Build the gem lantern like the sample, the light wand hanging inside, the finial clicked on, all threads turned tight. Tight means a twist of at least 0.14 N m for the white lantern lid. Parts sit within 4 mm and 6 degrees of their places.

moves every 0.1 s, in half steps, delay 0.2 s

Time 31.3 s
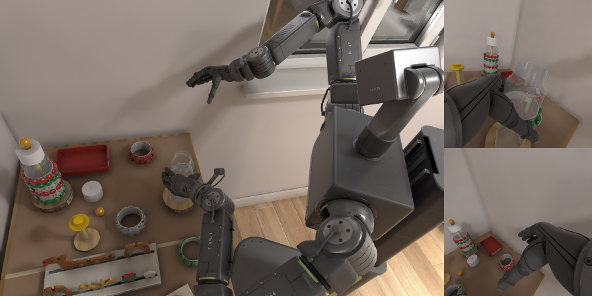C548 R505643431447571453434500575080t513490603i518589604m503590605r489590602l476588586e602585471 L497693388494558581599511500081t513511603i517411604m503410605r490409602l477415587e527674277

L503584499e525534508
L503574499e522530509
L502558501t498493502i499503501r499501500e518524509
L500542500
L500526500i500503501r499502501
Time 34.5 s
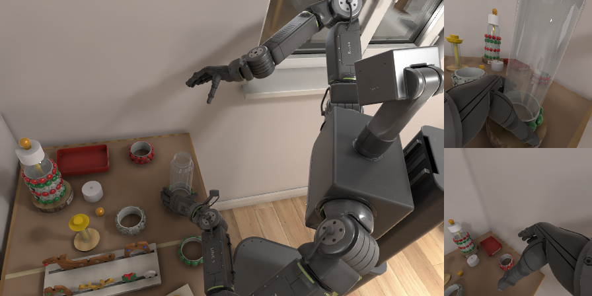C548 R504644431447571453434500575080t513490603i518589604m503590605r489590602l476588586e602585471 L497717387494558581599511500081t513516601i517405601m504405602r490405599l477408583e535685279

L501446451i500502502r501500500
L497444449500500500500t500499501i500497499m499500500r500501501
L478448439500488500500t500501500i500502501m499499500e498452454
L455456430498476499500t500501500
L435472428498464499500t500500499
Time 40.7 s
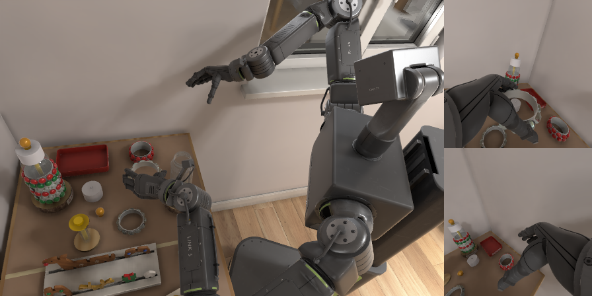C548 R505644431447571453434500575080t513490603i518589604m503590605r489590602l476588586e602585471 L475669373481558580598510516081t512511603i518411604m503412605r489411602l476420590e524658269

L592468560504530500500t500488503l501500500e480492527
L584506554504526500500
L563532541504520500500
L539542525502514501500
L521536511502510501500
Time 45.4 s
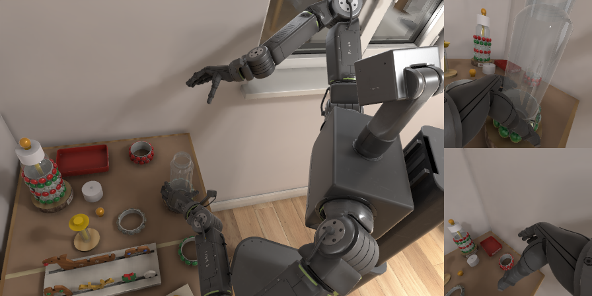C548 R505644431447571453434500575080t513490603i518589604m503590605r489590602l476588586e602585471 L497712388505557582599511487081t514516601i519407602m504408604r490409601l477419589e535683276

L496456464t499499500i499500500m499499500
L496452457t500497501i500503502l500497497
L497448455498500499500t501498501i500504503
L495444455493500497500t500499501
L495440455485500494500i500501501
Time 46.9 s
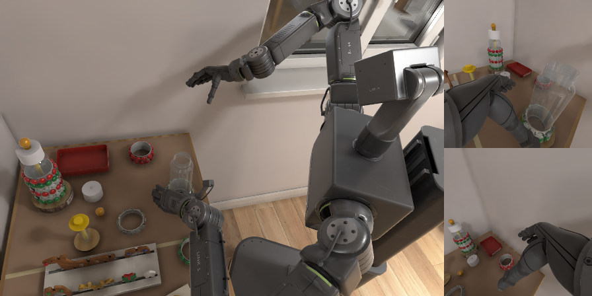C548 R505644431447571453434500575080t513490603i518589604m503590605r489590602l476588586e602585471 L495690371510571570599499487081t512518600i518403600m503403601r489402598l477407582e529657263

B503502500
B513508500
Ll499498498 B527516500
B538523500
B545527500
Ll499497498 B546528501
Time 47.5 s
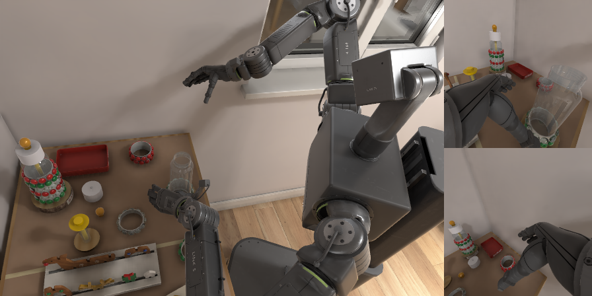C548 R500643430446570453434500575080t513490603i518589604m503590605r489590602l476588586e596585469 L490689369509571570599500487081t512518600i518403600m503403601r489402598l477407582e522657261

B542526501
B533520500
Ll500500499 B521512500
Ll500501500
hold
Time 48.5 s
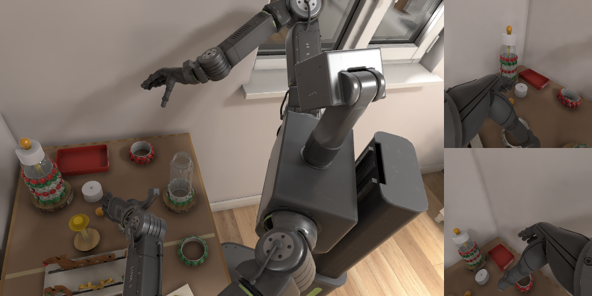C548 R472643421447571453434500575080t513490603i518589604m503590605r489590602l476588586e569585461 L462689361509571570599500487081t512519600i518403600m503403601r489402598l476406580e495657253

hold
hold
hold
hold
L498498521502502501500t500500499l500499500
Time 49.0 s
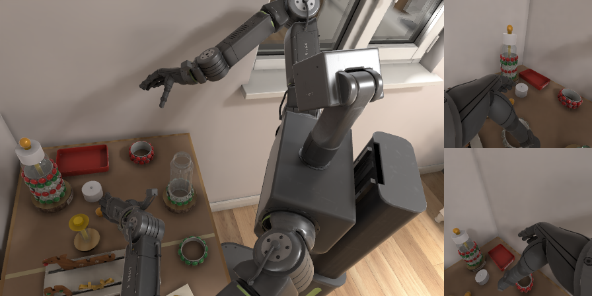C548 R471644421447571453434500575080t513490603i518589604m503590605r489590602l476588586e569585461 L461690361510571570599499487081t512519600i518403600m503403601r489402598l476406580e495657253

L496496546502504501500
L492498577503508503500
L487504599505510504500
L486512613508512506500e457534595
L484518617509512504500
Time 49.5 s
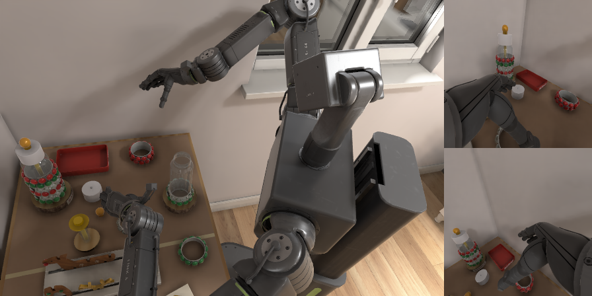C548 R471643421447571453434500575080t513490603i518589604m503590605r489590602l476588586e569585461 L460690367511570570599500485081t513518599i518403600m503403601r489402598l476404580e492659258

L486522618509514504500
L485526615509514504500
L485528615510514506500
L486532613510514506500e487524605
L488536614511514505500e491518606
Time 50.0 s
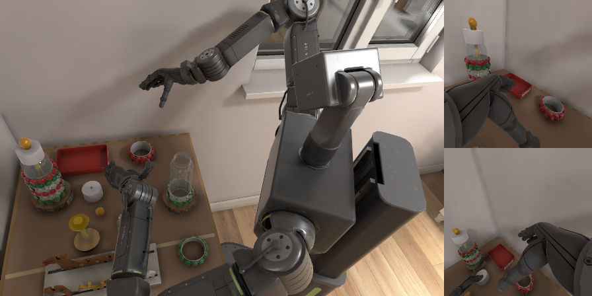C548 R471644421447571453434500575080t513490603i518589604m503590605r489590602l476588586e569585461 L457693389516567572597503476081t513518599i518403600m503403601r489402598l476404580e484666279

L489538610509514504500
L491540600507512503500
L493538586507510503500
L497532564506506502500
L500528543504504502500
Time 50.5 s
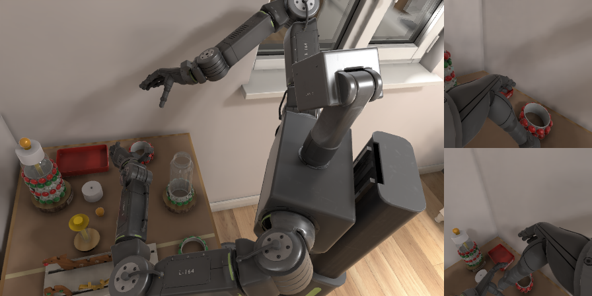C548 R471644421447571453434500575080t513490603i518589604m503590605r489590602l476588586e569585461 L454700413522562575594508466081t513518599i518403600m503403601r489402598l476404580e482670301

L502518522
L503510510
L501504503
hold
hold
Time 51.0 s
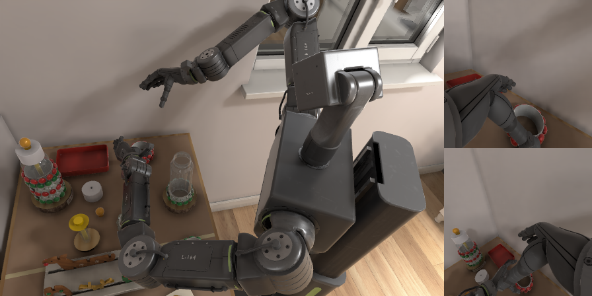C548 R471644421447571453434500575080t513490603i518589604m503590605r489590602l476588586e569585461 L454707425525561576592510462081t513518599i518403600m503403601r489402598l476404580e484672311

hold
L509514504501500503500
L516530513
L521544522
L519546523
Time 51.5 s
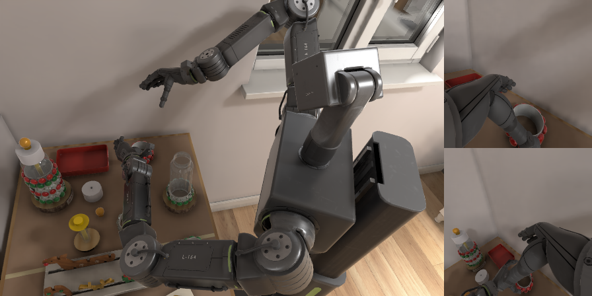C548 R471644421447571453434500575080t513490603i518589604m503590605r489590602l476588586e569585461 L454707426524561576592510462081t513518599i518403600m503403601r489402598l476404580e484673312

L517542522
L511536520
L509528515
L506520511
L504510506
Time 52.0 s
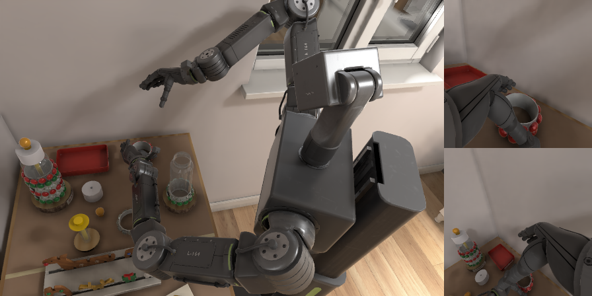C548 R471644421447571453434500575080t513490603i518589604m503590605r489590602l476588586e569585461 L457717431524560576592511462081t513518599i518403600m503403601r489402598l476404580e490679318

L504504502
hold
Lt500498501i500504502m500503502r500503502l500502501
Lt500493504i500510505m500509504r500508504l500507505
Lt500490506i500513505m500513504r500512504l500510507
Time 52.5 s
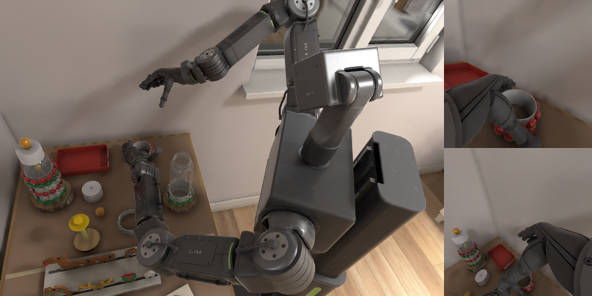C548 R471644421447571453434500575080t513490603i518589604m503590605r489590602l476588586e569585461 L458719433524560576592511462081t513518599i518403600m503403601r489402598l476404580e491680320

Lt500491504i500511503m500512502r500512503l500510506
Lt500497501i500502501m500499500r500506501l500505503
Lt500495501i499503501m500499500r500501500
Lt500489503i499505502
Lt499490503m500502501r500502501
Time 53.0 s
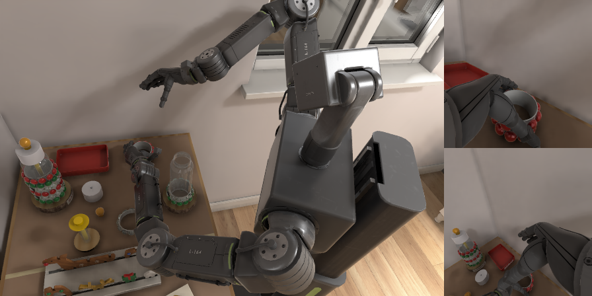C548 R471644421447571453434500575080t513490603i518589604m503590605r489590602l476588586e569585461 L458719432524560576592511462081t513516601i518409603m503410605r489412602l476416588e491680320

Lt498490503
Lt497491503i499508503m501504501
hold
L501500498
hold
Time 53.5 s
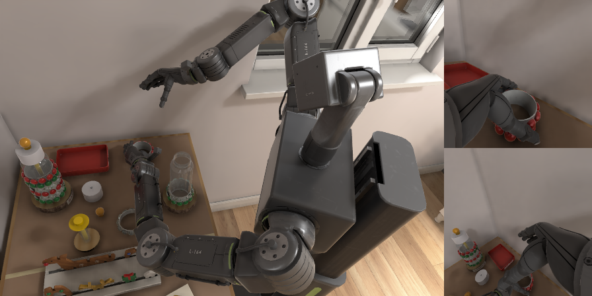C548 R471644421447571453434500575080t513490603i518589604m503590605r489590602l476588586e569585461 L458719432524560576592511462081t514512602i518409603m503409605r489411602l476415587e491680320

hold
L501492498
L501482498t498498500i499507502m500503500r501503501
L501466498
L503454499e480476492
L503444499
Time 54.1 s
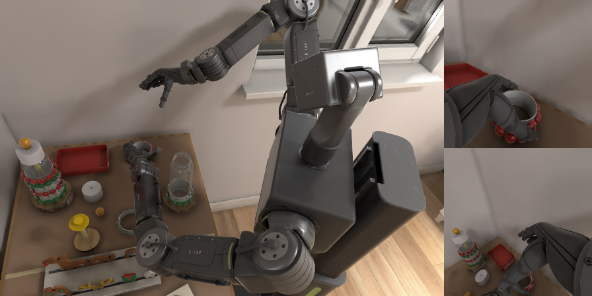C548 R471644422447571453434500575080t513490603i518589604m503590605r489590602l476588586e569585461 L458718432524561576592511462081t511509603i518411604m503411605r489412602l476415587e491680320

L501442498t501498500
L498448499
L497460501501502498500
L497474501
L498484499
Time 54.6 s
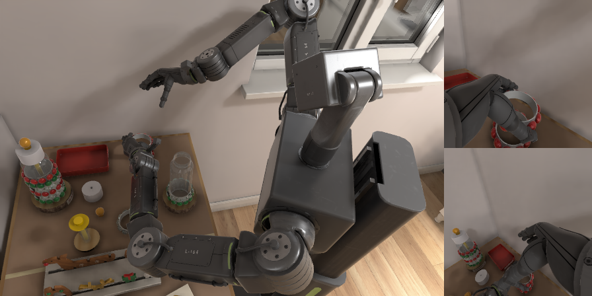C548 R471644421447571453434500575080t513490603i518589604m503590605r489590602l476588586e569585461 L458707433524561576592511462081t512509602i518412604m503412605r490413602l476415587e487675318

hold
L501496498
hold
Lt500496502m500502501r500501500l500501501
hold
Lt500494502i499506502m500503500l500502501
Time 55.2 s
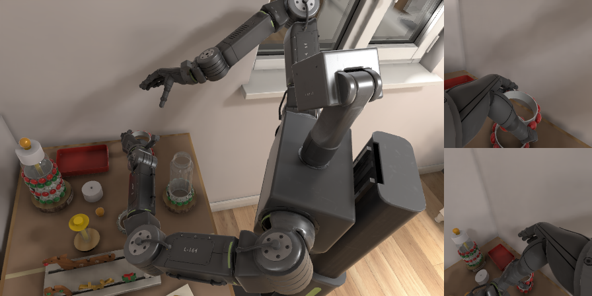C548 R471644421447571453434500575080t513490603i518589604m503590605r489590602l476588586e569585461 L457705433525560576592510462081t512509602i518412605m503412605r490413603l476415587e485672318

R502496496 L502496496
R502486496e496486500 L502486496e499484502
R502470496e496472500 L501470498e501470503
R503454497e497456501 L503454499e501454503
R503442497e501446498 L503442499e499444502
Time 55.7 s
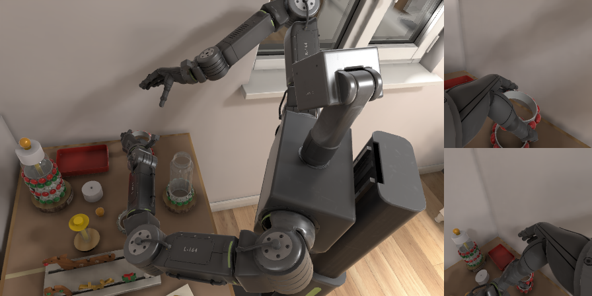C548 R471642421447571453434500575080t513490603i518589604m503590605r489590602l476588586e569584461 L457704433525560576592510462081t512509603i518412605m503412605r489412602l476417589e485672318

R503432499e504440495 L503432497e496440500
R501436498e502442496 L502434496e496440500
R501440498e499444497 L502440496e497444501
R502446496e496446498 L501446498e499446502
R502450496e496450500 L501450498e501448503
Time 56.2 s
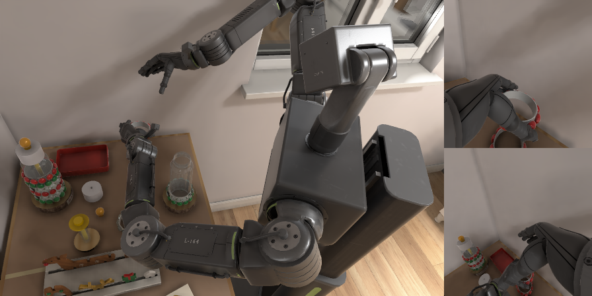C548 R471630421447571453434500575080t513490603i518589604m503590605r489590602l476588586e570573461 L457692433525560576592510462081t512509603i518412605m503412605r489412602l476417589e485661318

R503450497e496450500 L501450498e501448503
R503448497e497450501 L502448496e499446502
R503446497e497448501 L502444496e499446502
R502446496e496448500 L502446496e499446502
R501446498e496448500 L502446496e501446503
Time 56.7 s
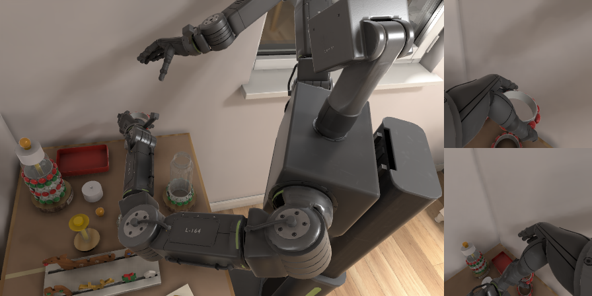C548 R471619421447571453434500575080t513490603i518589604m503590605r489590602l476588586e570562461 L457681433525560576592510462081t512509603i518412605m503412605r489412602l476417589e485650318

R501450498e493450501 L502450496e501448503
R501460498e491456505 L503458499e505452504
R503474497e491470505 L503474499e502468505
Lt500496501m500505501r501503501e503482503
hold
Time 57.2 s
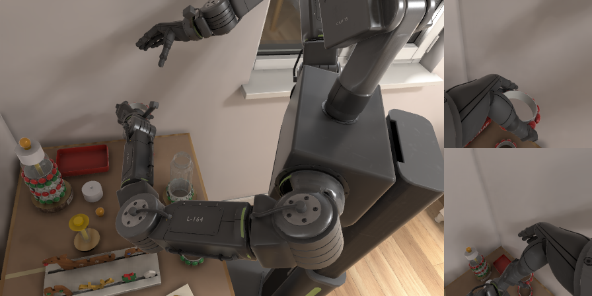C548 R471609421447571453434500575080t513490603i518589604m503590605r489590602l476588586e569552461 L457671433525560576592510462081t512509603i518412605m503412605r489412602l476417589e485639318

hold
L502496496
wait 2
L518488482t499496501m501504500r500501500
L535478462
L556470437503500499500
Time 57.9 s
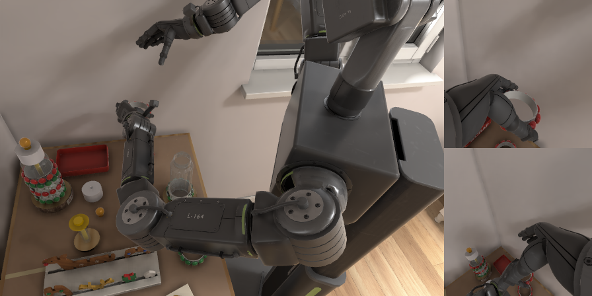C548 R471609421447571453434500575080t513490603i518589604m503590605r489590602l476588586e569550461 L457670433525560576592510462081t513510603i518412605m503412606r490413603l476417589e485637318

L573466418504500500500e508530408
L585468405505500498500e514532398
R502498496 L591470401e521530396
L593476400505502498500e527528399
L593480400505502498500t499496501r501503501e533524399
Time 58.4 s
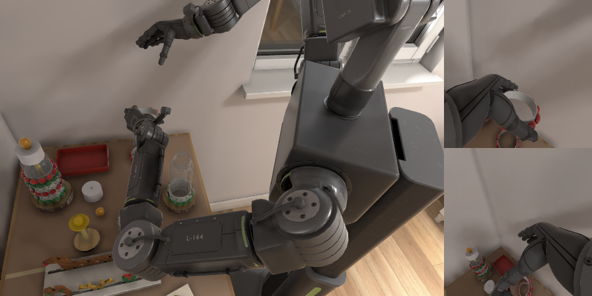C548 R471609421447571453434500575080t513490603i518589604m503590605r489590602l476588586e569550461 L466666423525559577592511462081t513510603i518412605m503412605r489412602l476417588e487643303

L593486400505502498500e539522401
L591488401505502498500e546518404
L585496410505502498500e547514411
L574502420
L557512439
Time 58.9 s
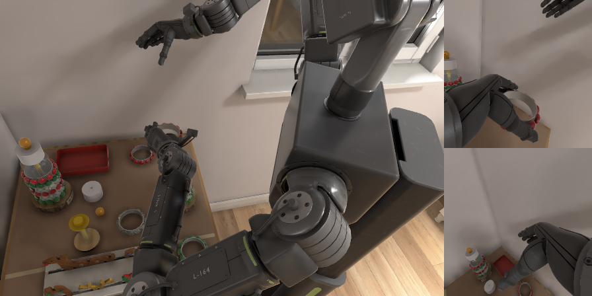C548 R471609421447571453434500575080t513490603i518589604m503590605r489590602l476588586e569550461 L487661400525556579592511463081t512510603i518412605m503412605r490412603l476417588e494648282

L542516457
L525516476501502498500
L513510488
hold
hold
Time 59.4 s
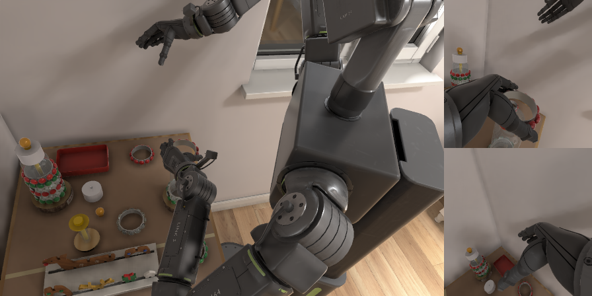C548 R471609421447571453434500575080t513490603i518589604m503590605r489590602l476588586e569550461 L498663388526555580592511463081t512510603i518412605m503412605r490412603l476417588e503651270

L501500498
hold
hold
L497522501
L492548503
L495576502
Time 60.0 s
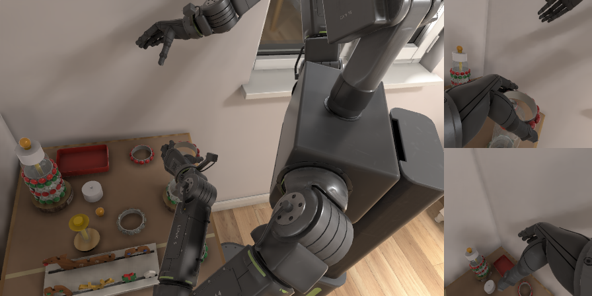C548 R471609421447571453434500575080t513490603i518589604m503590605r489590602l476588586e569550461 L499664388527554580592510462081t512510603i518412605m503412605r490412603l476417588e503651269

L496592500e536530502
L500600500e540534503
L500604500e542534509
L501604498e545536512
L501602498e548536515
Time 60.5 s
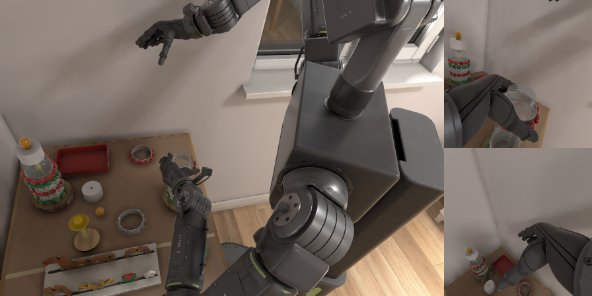C548 R471609421447571453434500575080t513490603i518589604m503590605r489590602l476588586e569550461 L497679388527554580592510462081t512510603i518412605m503412605r490412603l476417588e509656269

L503606499t499492501i497508502m500503500r500499500e548538520
L501588503i500505501r499500500e543534522
L502568501e535526519
L502550501t497494501r500499500e526520515
L502532501e517512511
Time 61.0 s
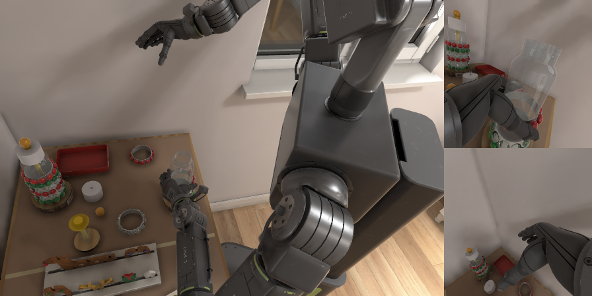C548 R471609421447571453434500575080t513490603i518589604m503590605r489590602l476588586e568550461 L497699388527554580592511462081t515509603i518412605m504413605r490413603l476417588e518663272

Lt495494501i500505502e510508508
L502510501
hold
hold
Li500505502m499504501
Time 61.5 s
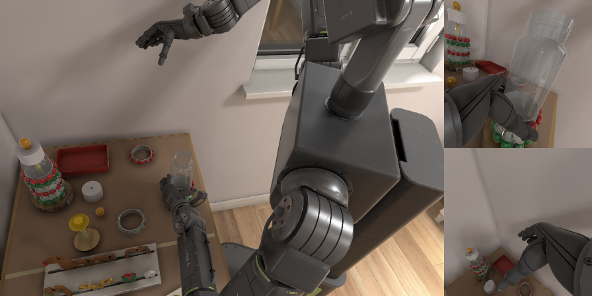C548 R471609421447571453434500575080t513490603i518589604m503590605r489590602l476588586e568550461 L497706388527554580592510462081t513509603i519412605m504412605r490412603l476417588e522666274

hold
hold
L502500501
Lt499493501m498504500
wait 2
Lt500496501i500503501m500502501
Lt500499500i500501500m500501500
L501500503t500501500i500499500m501499500r500499500l500499499
Lt499501499i500498499m500498500r500498499l500498499
Lt499502499i500498499m500497499r500497498l500497498
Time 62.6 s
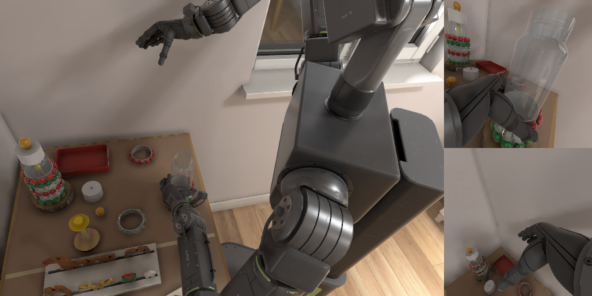C548 R471608421447571453434500575080t513490603i518589604m503590605r489590602l476588586e568550461 L497706388527554580592510462081t513510603i520412605m503412605r490411603l476417588e522666274

L503496499t499502499i500497499m500497499r500497498l500497498
L499488491t501507497i499492495m500493496r500494497l500494496
L494478482t500507497i498490494r500494497l500492495
L490464472t500504498i498493495m500495497
L486456462t499500500i499496497l500496497
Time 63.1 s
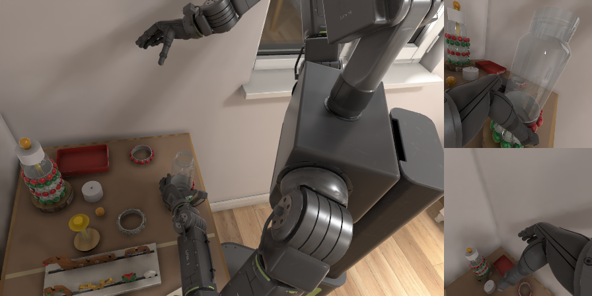C548 R471609421447571453434500575080t513490603i518589604m503590605r489590602l476588586e569550461 L497706388527555579592510462081t513515601i520409604m504408604r490407600l476413586e522666274

L483450456l500498498
L484450455502498501500t500499500i500496497r500499499l500498498
L480456453500488500500t500501500i500495497l500498499
L476466453499478502500i500495497l500499500
L471484456499466502500i500496497
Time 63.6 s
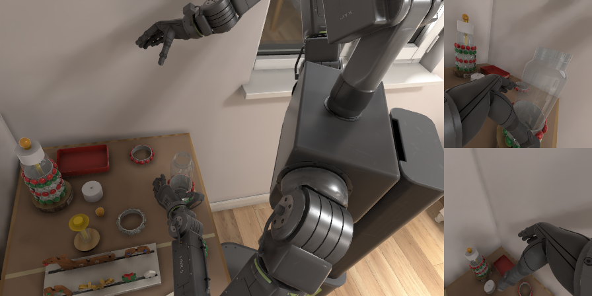C548 R471608421447571453434500575080t513490603i518589604m503590605r489590602l476588586e569550461 L494698382527555579592510462081t512518599i518406602m503403601r490403598l476406581e518660266

L469500459497460501500e562522491
L470514464497456501500e568530504
L470518468497454501500e567532515
L471522471497452501500
L472524473496452500500
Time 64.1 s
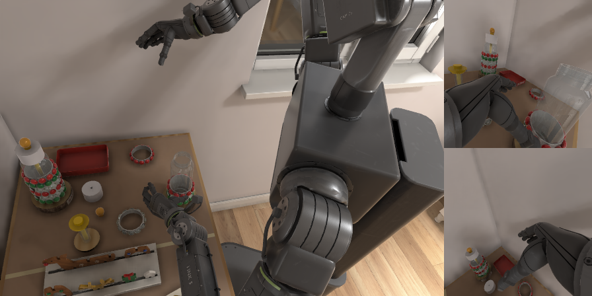C548 R471608421447571453434500575080t513490603i518589604m503590605r489590602l476588586e569550461 L487694372508556583598511484081t512519599i518404601m503403601r490402597l476405581e527661261

L474524474496452498500
L473526476496454498500
L475526477496454498500
L474528479496454500500
L474528479496452498500e545528560
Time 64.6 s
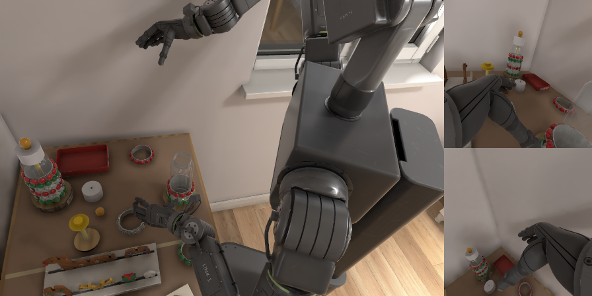C548 R471608421447571453434500575080t513490603i518589604m503590605r489590602l476588586e568550461 L480699366480558579598510517081t512519599i518404601m503403601r490402597l476405581e541668267

L472530480496452498500e537524563
L471530482498452499500e529522566
L471532482498454499500i500497498
L474532485496458498500i500497498
L476530486496462498500i500497498
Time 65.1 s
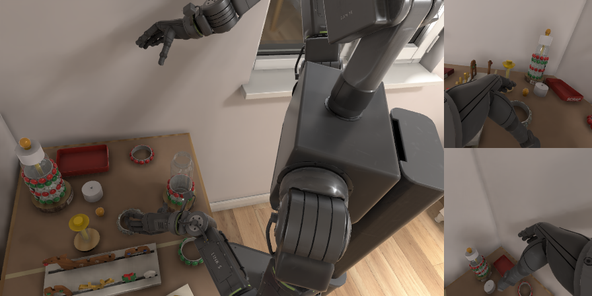C548 R471608421447571453434500575080t513490603i518589604m503590605r489590602l476588586e568550461 L473705361456560567587510548081t512519599i518404601m503403601r490402597l476405581e550673279

L480526492498472499500
L485520494498478499500
L490514498
L496508500500492500500
hold
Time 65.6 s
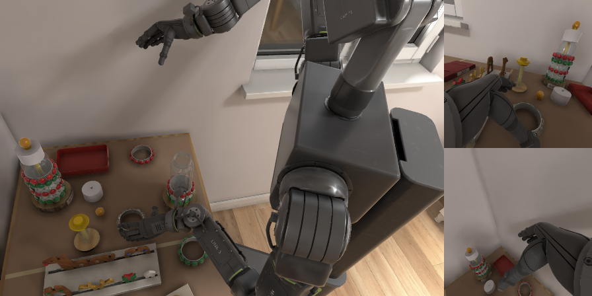C548 R471609421447571453434500575080t513490603i518589604m503590605r489590602l476588586e568550461 L467711359442561554573510567081t512519599i517404601m503403601r490402597l476405581e553676291

L501500498
hold
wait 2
L500502500
L491514505
L485528511
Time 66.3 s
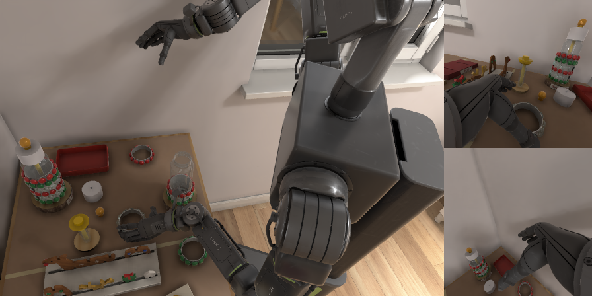C548 R471609421447571453434500575080t513490603i518589604m503590605r489590602l476588586e568550461 L466713358439561551570511571081t512519599i517404601m503403601r490402597l476405581e553676293

L479540515
L478544517
L481542516
L486536514
L489528511
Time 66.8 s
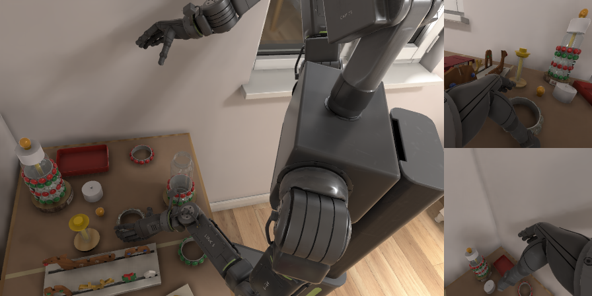C548 R471609421447571453434500575080t513490603i518589604m503590605r489590602l476588586e568550461 L463719361439561551570511571081t512519599i517404601m503403601r490402597l476405581e549676297

L492520508
L496512505501500498500
hold
hold
Lt500494503i500506503m500503502r499502502l500508506
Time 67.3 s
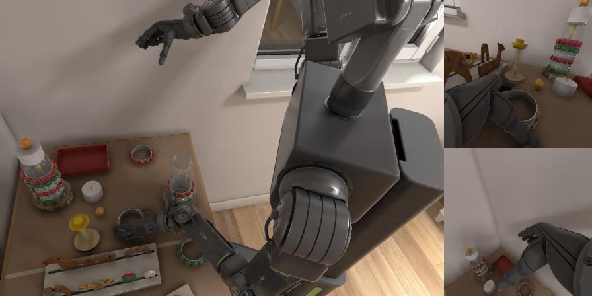C548 R471609421447571453434500575080t513490603i518589604m503590605r489590602l476588586e568550461 L460725364439561551570510571081t512519599i517404601m503403601r490402597l476405581e546676302

Lt500488505i500512504m500508504r499508505l500510507
Lt500485505m500512504r499512505
L501500498t500496502i500502501m500512503r500514504
Lt501496501i500502501m500498499r499508502l499503502
Lt500492502i499505502m500499499r498503501
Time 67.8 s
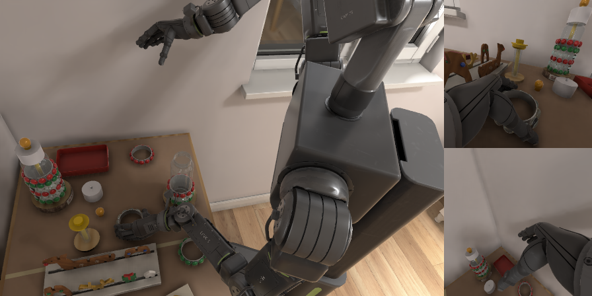C548 R471608421447571453434500575080t513490603i518589604m503590605r489590602l476588586e568550461 L460724364439562550570511571081t512512602i518411604m503409604r490405600l478411585e546676302

Lt500488503i499506502r498500500l499501501
Lt500491502i499507502m500503500r498501501
Lt500489503i499511503m501508503r498505501l499504502
Lr498506501l499505503
Li499511503l499504502
Ll498501501
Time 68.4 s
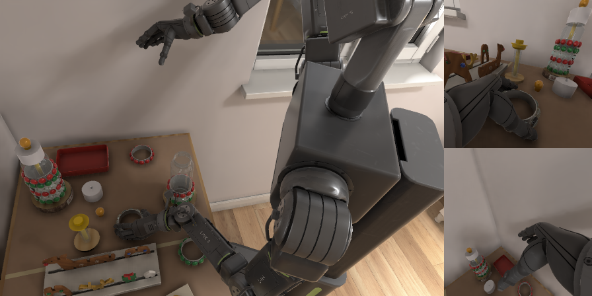C548 R471608421447571453434500575080t513490603i518589604m503590605r489590602l476588586e568550461 L460724364439562550570511571081t512509604i518411604m503409604r491410601l478414587e546676302

Lr498501501l498500500
L500496500
L500484500
L503460499503502499500e503500482
L503430499502506501500i498505501m502509501r500501500
L508402501502514501500e506498455
